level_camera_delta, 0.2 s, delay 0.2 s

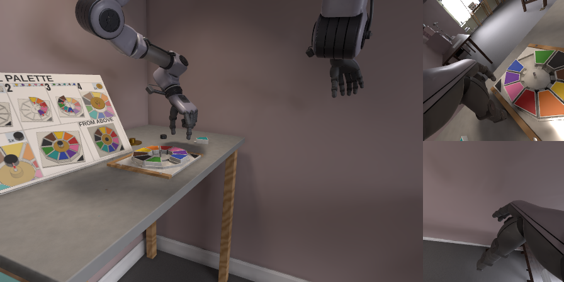R 465 45 930, 14 99 -9, 70 -4 71, 96, tips 15 -12 123, 26 105 124, 5 106 125, -16 106 122, -40 102 103. L -96 208 886, 1 100 -1, -76 1 65, 49, tips 15 -3 124, 24 -89 125, 5 -44 74, -11 -40 66, -27 -38 59. Base. Camera 286, 1 25 97, 100 -5 0

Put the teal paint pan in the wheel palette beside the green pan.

R500500500 L541500609501431501501t500500500i500500500m500500500r500500499l500500500 B500500500
